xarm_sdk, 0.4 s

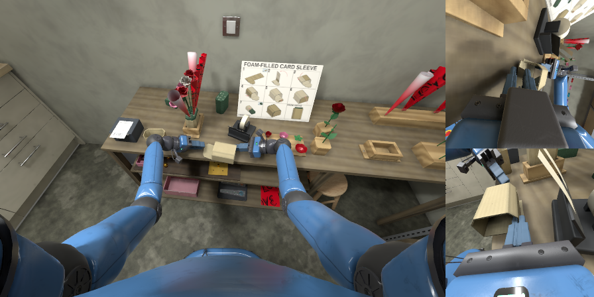R 631 -72 25, 22 91 -35, 97 -23 0, 2. L 638 110 33, 29 -83 -48, -13 -53 84, 17. Base. Head 0 54. Camera 103 0 754, 58 0 -81, 0 -100 0
right.set_servo_cartesian([630.8, -71.7, 24.7, 179.2, -69.6, 77.3])
right.set_gripper_position(16)
left.set_servo_cartesian([637.6, 110.2, 33.3, 120.0, -15.0, 10.5])
left.set_gripper_position(152)
base.move(0.0, 0.0, 0.0)
head.move(0.0, 54.4)

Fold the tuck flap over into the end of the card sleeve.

right.set_servo_cartesian([631.1, -70.5, 24.9, 179.8, -69.8, 76.6])
right.set_gripper_position(0)
left.set_servo_cartesian([631.8, 87.6, 45.0, 116.5, -13.5, 11.5])
base.move(-0.1, -0.1, 0.0)
head.move(-0.1, 54.3)
